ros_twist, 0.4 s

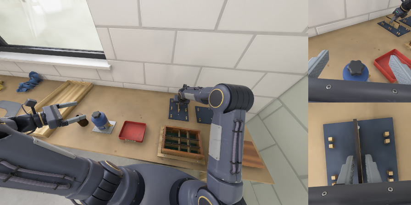R 640 -112 47, 43 -1 -90, -2 -100 0, 20. L 325 448 252, 75 -55 -36, -60 -80 -3, 110. Base. Camera 51 13 672, 67 10 -74, 14 -99 0

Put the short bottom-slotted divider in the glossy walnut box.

right_twist: {linear: {x: 0.000, y: 0.001, z: 0.000}, angular: {x: 0.00, y: 0.00, z: 0.00}}
right_gripper: {position: 0.000}
left_twist: {linear: {x: 0.000, y: 0.000, z: 0.000}, angular: {x: 0.00, y: 0.00, z: 0.00}}
left_gripper: {position: 0.110}
cmd_vel: {linear: {x: 0.000, y: 0.000}, angular: {z: 0.000}}
